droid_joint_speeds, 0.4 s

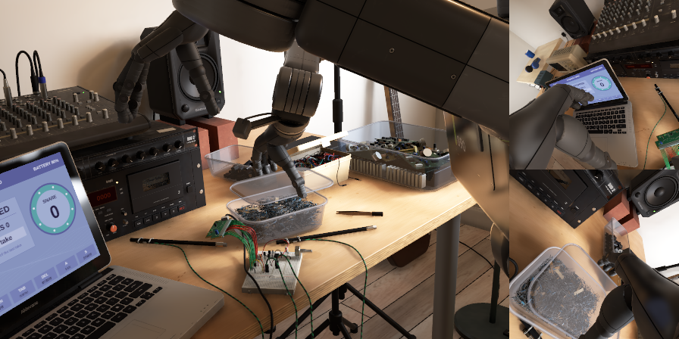R joints 109 49 -107 136 71 -115 136, 364 -270 87, -16 -13 -98, 56 -83 1, 96, tips 14 -23 117, 21 116 118, 4 115 120, -13 112 119, -28 108 100. L joints 126 10 -89 94 79 -90 84, 501 -52 286, 0 0 -100, -100 0 0, 96, tips 15 12 123, 21 -106 124, 4 -106 125, -13 -107 122, -28 -104 102. Torso joints 178. Camera 324 667 442, 9 -94 -33, -100 -7 -7

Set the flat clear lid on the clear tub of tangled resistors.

[0.11, -0.20, -0.28, -0.11, 0.01, 0.21, 0.13, 0.00, 0.000, 0.000, 0.000, 0.000, 0.000, 0.000, 0.000, 0.000, 0.000, 0.000, 0.000, 0.000, 0.000, 0.000, 0.000, 0.00, 0.00, 0.00, 0.00, 0.00, 0.00, 0.00, 0.00, 0.000, 0.000, 0.000, 0.000, 0.000, 0.000, 0.000, 0.000, 0.000, 0.000, 0.000, 0.000, 0.000, 0.000, 0.000, 0.001]
